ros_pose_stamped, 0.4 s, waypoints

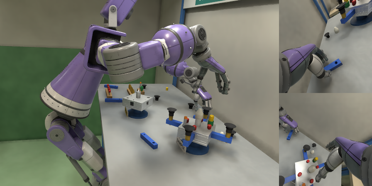R 433 -369 251, 0 0 -100, 100 0 0, 96, tips 15 -12 123, 21 106 124, 4 106 125, -13 107 122. L 594 -91 41, 0 0 -100, -48 88 0, 36, tips 15 -21 124, 24 -72 125, 6 -72 125, -10 -40 66. Base. Camera -18 -1037 468, 24 92 -31, 97 -24 6
right_pose: {position: {x: 0.4329, y: -0.3692, z: 0.2515}, orientation: {x: -0.707, y: -0.707, z: -0.001, w: 0.000}}
right_gripper: {position: 0.0960}
right_thumb: {thumb_x: 0.0150, thumb_y: -0.0120, thumb_z: 0.1231}
right_index: {index_x: 0.0211, index_y: 0.1057, index_z: 0.1242}
right_middle: {middle_x: 0.0040, middle_y: 0.1062, middle_z: 0.1253}
right_ring: {ring_x: -0.0125, ring_y: 0.1067, ring_z: 0.1216}
left_pose: {position: {x: 0.5945, y: -0.0906, z: 0.0407}, orientation: {x: -0.246, y: 0.969, z: -0.001, w: 0.001}}
left_gripper: {position: 0.0361}
left_thumb: {thumb_x: 0.0150, thumb_y: -0.0211, thumb_z: 0.1242}
left_index: {index_x: 0.0236, index_y: -0.0723, index_z: 0.1254}
left_middle: {middle_x: 0.0061, middle_y: -0.0721, middle_z: 0.1253}
left_ring: {ring_x: -0.0099, ring_y: -0.0402, ring_z: 0.0664}
base: {forward: 0.0000, left: 0.0000, turn_left: 0.000}

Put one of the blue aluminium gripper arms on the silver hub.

right_thumb: {thumb_x: 0.0149, thumb_y: -0.0119, thumb_z: 0.1231}
right_ring: {ring_x: -0.0126, ring_y: 0.1067, ring_z: 0.1216}
left_pose: {position: {x: 0.5931, y: -0.0898, z: 0.0187}, orientation: {x: -0.246, y: 0.969, z: -0.001, w: 0.001}}
left_gripper: {position: 0.0363}
left_thumb: {thumb_x: 0.0152, thumb_y: -0.0206, thumb_z: 0.1244}
left_index: {index_x: 0.0228, index_y: -0.0723, index_z: 0.1253}
left_middle: {middle_x: 0.0061, middle_y: -0.0723, middle_z: 0.1254}
left_ring: {ring_x: -0.0099, ring_y: -0.0402, ring_z: 0.0669}
base: {forward: -0.0001, left: 0.0001, turn_left: 0.000}
